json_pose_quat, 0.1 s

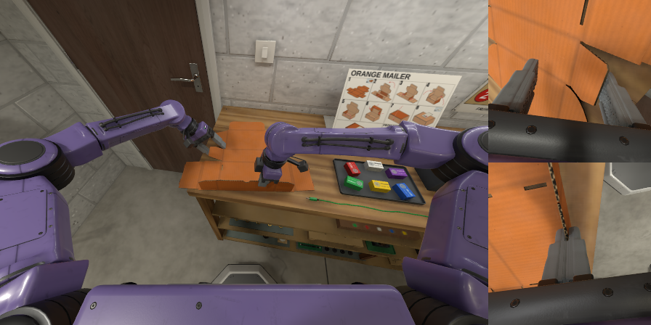R 420 -63 68, 0 15 -99, -100 2 0, 3. L 592 120 53, 0 -58 -81, 1 81 -58, 71. Base. Head 0 52. Camera 126 2 558, 61 0 -79, 0 -100 0
{"right": {"position": [0.420, -0.063, 0.068], "rotation": [0.054, -0.699, 0.711, 0.053], "gripper": 0.003}, "left": {"position": [0.592, 0.120, 0.053], "rotation": [0.001, -0.005, -0.952, 0.306], "gripper": 0.071}, "base": [0.000, 0.000, 0.000], "head": [-0.001, 0.909]}

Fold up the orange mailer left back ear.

{"right": {"position": [0.419, -0.063, 0.066], "rotation": [0.051, -0.703, 0.707, 0.051], "gripper": 0.000}, "left": {"position": [0.591, 0.087, 0.069], "rotation": [0.002, -0.005, -0.976, 0.217], "gripper": 0.070}, "head": [0.001, 0.907]}
